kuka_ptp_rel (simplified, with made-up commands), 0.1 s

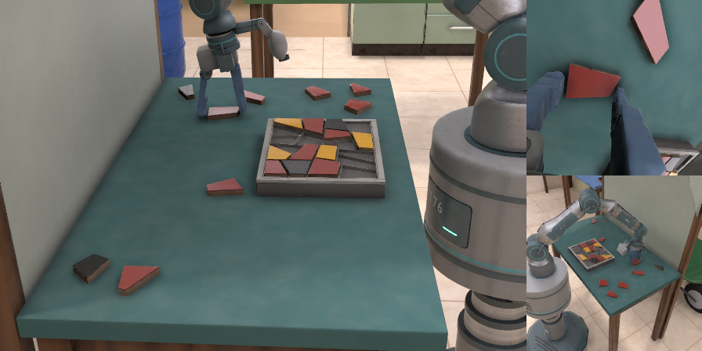R joints 45 45 85 -5 59 -113, 435 -425 22, -18 7 -98, -93 32 19, 73. Torso joints 140. Base. Camera 870 1006 604, -29 -85 -45, -94 33 -2

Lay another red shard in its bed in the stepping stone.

PTP_REL {A1 0.03, A2 0.05, A3 0.03, A4 -0.01, A5 0.00, A6 -0.03}
GRIP(61.4)
